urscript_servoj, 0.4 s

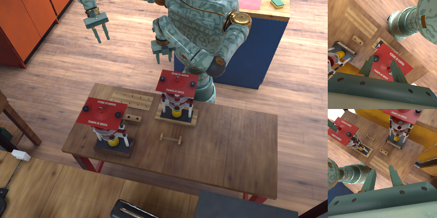R joints 90 64 -60 98 -106 108 -65, 488 -288 465, 20 49 -85, 93 -37 0, 36. L joints 94 14 -68 105 152 -144 -160, 383 22 415, -1 0 -100, -78 63 1, 48. Torso joints 374. Base. Camera 1120 629 1365, -43 -37 -82, -61 79 -3
servoj([1.5758, 1.1089, -1.0387, 1.7047, -1.8452, 1.8797, -1.1335]) # right
rq_move(171) # right
servoj([1.6424, 0.2457, -1.1922, 1.8316, 2.6514, -2.5090, -2.7978]) # left
rq_move(144) # left
set_torso([0.374])
set_base([0.000, 0.000, 0.0000])

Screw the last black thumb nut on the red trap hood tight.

halt
